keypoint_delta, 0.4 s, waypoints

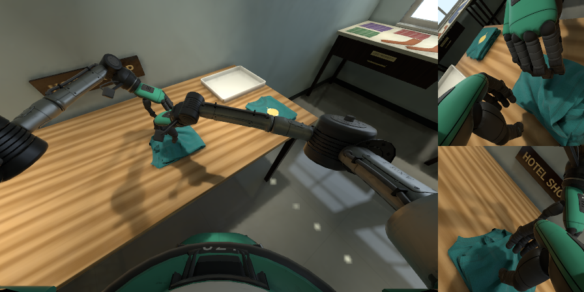R -188 418 352, -13 99 6, -84 -14 53, 34, tips 14 22 124, 21 72 125, 4 72 126, -12 72 122, -27 74 110. L -239 415 466, 1 100 0, -100 1 -7, 34, tips 15 -22 124, 21 -71 125, 4 -72 125, -13 -72 122, -28 -74 109. Base. Head 0 48. Camera 1322, 0 80 60, 100 0 0

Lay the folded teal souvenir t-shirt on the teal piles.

R536496507498499480523503520t501497500i500502500m500503500r500502500l500503500 L512497512496500495504500499t500503500i500497500m500497500r500498500l500497500 B500500500
